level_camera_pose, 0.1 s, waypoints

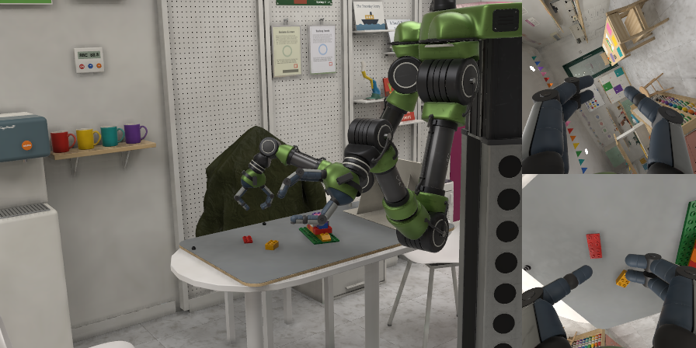R -46 565 2109, 2 100 1, 99 -2 16, 42, tips 0 -30 130, 12 28 131, -12 29 131. L 48 309 1179, -92 29 -26, 38 84 -39, 43, tips 0 30 145, 12 -29 146, -12 -29 146. Base. Camera 1422, -1 20 98, 100 4 0
R489641777502600501599498516042t500500500i500500500m500500500 L512577545408529474538584461043t500500500i500500500m500500500 B500500500

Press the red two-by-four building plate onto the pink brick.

R480657774500600500599500513034t500504499i500497499m500496499 L512577545408530474539583461043
